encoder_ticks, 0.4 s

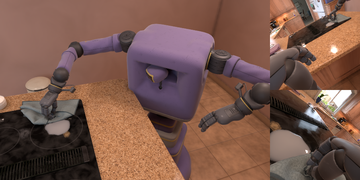R joints 71 66 -65 99 50 -56 44, 601 -404 27, 15 -1 -99, 99 -8 15, 0, tips 17 29 105, 26 40 106, 7 40 106. L joints 95 74 -69 107 114 -72 -6, 460 304 167, -18 -19 -97, -71 70 0, 83, tips 17 11 104, 26 -92 107, 7 -92 107. Torso joints 303. Camera 1125 265 732, -74 -33 -58, -43 90 3
2854,2801,1309,3169,2621,1415,2544,0,17,29,105,26,40,106,7,40,106,3126,2885,1260,3266,3341,1224,1985,83,17,11,104,26,-92,107,7,-92,107,303

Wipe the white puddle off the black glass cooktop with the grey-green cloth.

2864,2765,1309,3128,2619,1411,2529,0,20,50,97,26,26,97,7,32,102,3125,2885,1260,3265,3341,1224,1984,83,17,11,104,26,-92,107,7,-92,107,303
